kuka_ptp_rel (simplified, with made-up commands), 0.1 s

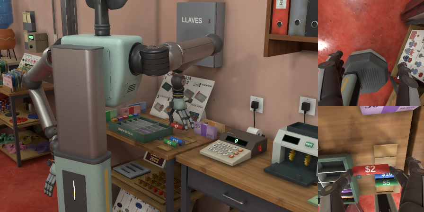R joints 99 23 -121 96 -62 5 -86, 523 -124 886, 0 0 -100, -35 -93 1, 81, tips 0 -51 145, 23 87 140, 0 48 147, -23 87 140. L joints 32 62 -121 99 -5 -32 -88, 134 371 574, 0 0 -100, 97 -25 0, 126, tips 0 76 145, 23 -74 147, 0 -74 147, -23 -74 147. Torso joints 778. Base. Camera -1241 -949 1518, 85 45 -26, 47 -88 0

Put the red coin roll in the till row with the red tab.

R: PTP_REL {A1 -0.37, A2 -3.02, A3 1.04, A4 -0.78, A5 -0.47, A6 0.11, A7 1.87}
R: GRIP(65.9)
R: SET_index({index_x 0.0, index_y -1.6, index_z 1.0})
R: SET_ring({ring_x 0.0, ring_y -1.9, ring_z 1.0})
L: PTP_REL {A1 -0.11, A2 -0.19, A3 0.00, A4 -0.24, A5 0.09, A6 0.03, A7 0.04}
SET_torso({t1 1.3})
